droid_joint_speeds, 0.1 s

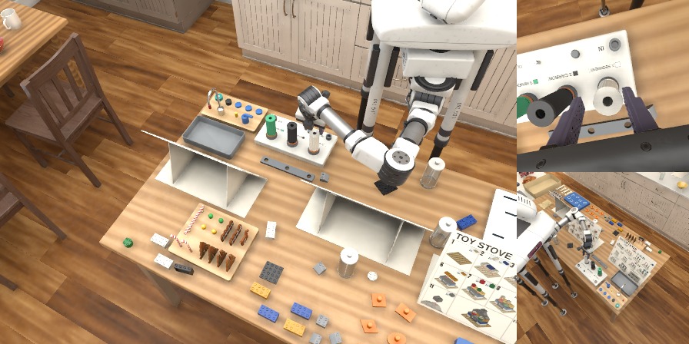R joints 15 97 82 121 67 86 62, 285 -380 1000, -22 8 -97, 32 95 0, 50. Torso joints 661. Base. Camera 1329 -351 2249, -55 -14 -82, -14 99 -8

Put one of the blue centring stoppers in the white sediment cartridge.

[0.59, 0.27, 0.06, -0.41, 0.08, -0.13, -0.71, 0.56, 0.000, 0.002, 0.002, 0.00]
